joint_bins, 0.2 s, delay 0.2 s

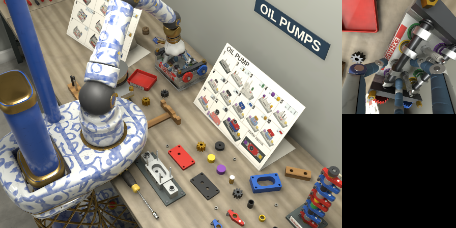R joints -43 50 -18 92 17 35 17, 531 260 85, 12 0 -99, 99 2 12, 56, tips 0 -36 147, 31 18 147, -31 18 147. Torso joints 581. Base. Camera -211 -837 1236, 36 56 -74, 84 -54 1

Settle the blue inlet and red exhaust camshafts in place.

128 128 128 128 128 128 128 83 128 130 128 126 127 128 130 127 128 128 128 128 128
